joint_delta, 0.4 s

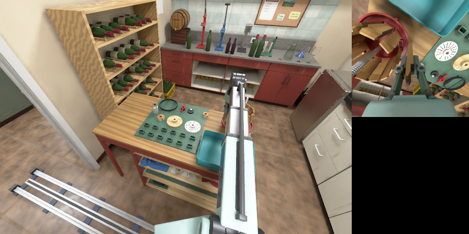R joints 24 99 128 128 0 -100 153, 692 -292 211, 0 0 -100, -4 100 0, 13. Torso joints 623. Base. Camera 36 157 828, 72 -11 -69, -15 -99 0

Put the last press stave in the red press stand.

R511481502502496521502487 B500500500
